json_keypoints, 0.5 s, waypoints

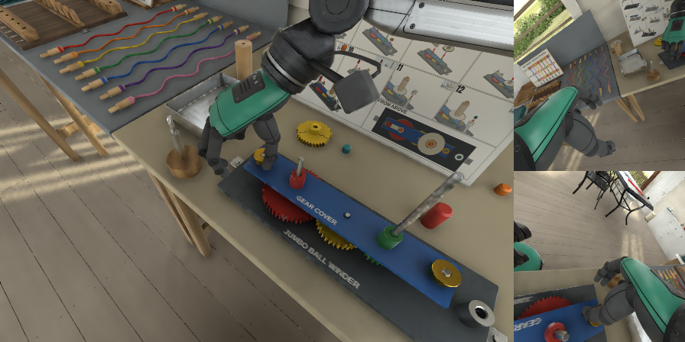R 450 22 74, 0 0 -100, -18 98 0, 49, tips 21 11 125, 24 75 125, 6 75 125, -10 40 66, -21 39 59. L 421 443 305, -5 -8 -100, -90 44 1, 70, tips 15 -4 124, 24 -89 125, 6 -89 125, -10 -40 66, -22 -39 59. Base. Head 0 34. Camera 219 0 354, 61 0 -79, 0 -100 0
{"right": {"points": [450.2, 21.8, 194.4, 456.5, -12.5, 74.5, 443.8, 55.6, 74.4], "thumb": [21.0, 11.0, 124.8], "index": [24.2, 75.1, 125.3], "middle": [6.1, 75.3, 125.0], "ring": [-9.6, 40.3, 66.3], "little": [-21.1, 38.7, 59.2]}, "left": {"points": [426.9, 452.7, 424.0, 380.2, 462.4, 305.1, 460.9, 423.2, 304.1], "thumb": [15.1, -4.4, 124.3], "index": [23.6, -88.9, 125.5], "middle": [6.1, -89.4, 124.8], "ring": [-10.1, -40.2, 65.9], "little": [-21.8, -39.5, 59.1]}, "base": [0.0, 0.0, 0.000], "head": [0.001, 0.601]}

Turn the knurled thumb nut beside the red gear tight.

{"right": {"points": [474.3, 28.0, 194.4, 480.8, 0.0, 74.5, 467.5, 55.1, 74.3], "thumb": [13.3, 23.3, 123.8], "index": [24.2, 75.2, 125.3], "middle": [6.1, 74.9, 125.1], "little": [-20.8, 39.5, 58.8]}, "left": {"points": [426.9, 452.9, 423.3, 381.0, 462.5, 304.0, 461.9, 423.2, 303.6], "thumb": [15.2, -4.5, 124.4], "index": [23.5, -89.0, 125.5], "middle": [6.1, -89.7, 124.8], "ring": [-10.2, -40.4, 64.7], "little": [-21.1, -39.6, 58.6]}, "base": [0.5, 0.2, 0.001]}
